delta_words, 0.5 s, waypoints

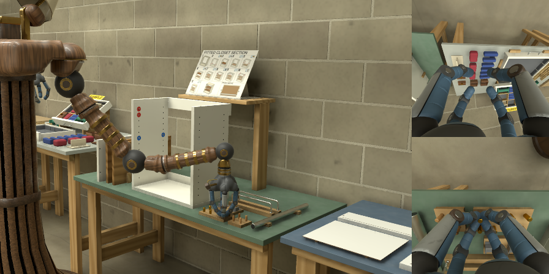R 92 688 2052, 0 100 0, -3 0 100, 5, tips 0 -13 178, 12 0 179, 0 12 179, -13 0 179. L -1029 263 2932, 11 91 40, -98 15 -8, 49, tips 0 35 179, 35 0 179, 0 -34 179, -35 0 179. Base. Camera 726, 0 16 99, 100 -2 0

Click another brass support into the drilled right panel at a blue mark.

R left 30 up 42 away 5 tipnear 4 ccw 2 tipright 5 close 5t500520488i472501480m499471480r530500480 L right 0 close 1t500500500i500500500m500500500r500500500 B500500500
